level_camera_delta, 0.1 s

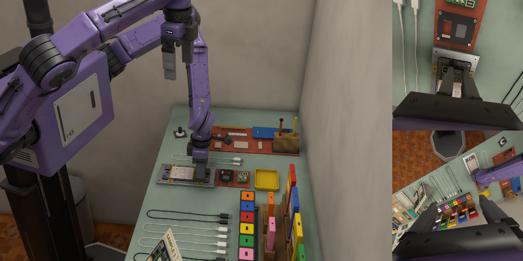R -43 462 972, 0 100 0, 39 0 92, 94. L 17 920 1101, 0 100 0, -11 0 -99, 21. Base. Camera 955, 0 56 83, 100 0 0

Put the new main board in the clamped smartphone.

R500500500 L500501500500500500496 B500500500
